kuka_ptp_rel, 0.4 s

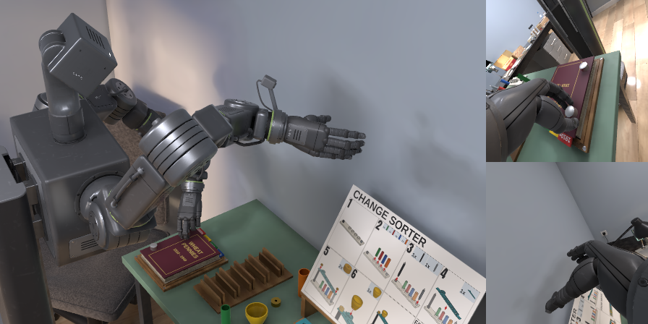R joints -6 142 24 134 -127 76 12, 508 -283 1395, 96 9 -27, 11 -99 5, 81, tips 13 -10 103, 18 89 104, 3 90 105, -11 90 102, -24 88 86. L joints 63 46 -113 66 -50 60 52, 400 284 786, 0 0 -100, 59 80 0, 24, tips 13 -21 105, 20 -57 106, 5 -57 105, -8 -34 54, -18 -34 48. Torso joints 829. Base. Camera -261 -1368 2208, 38 74 -56, 89 -46 -2

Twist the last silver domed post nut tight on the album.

R: PTP_REL {A1 -0.07, A2 0.04, A3 0.03, A4 -0.07, A5 0.01, A6 -0.03, A7 -0.01}
L: PTP_REL {A1 -1.24, A2 7.82, A3 -0.54, A4 9.67, A5 7.01, A6 -19.06, A7 16.29}
L: GRIP(12.1)
L: SET_thumb({thumb_x 0.6, thumb_y -11.6, thumb_z -3.0})
L: SET_index({index_x -0.4, index_y 5.9, index_z -1.6})
L: SET_middle({middle_x 0.0, middle_y 4.6, middle_z -1.6})
L: SET_ring({ring_x -1.0, ring_y 0.1, ring_z -0.4})
L: SET_little({little_x 1.0, little_y 1.0, little_z 1.4})
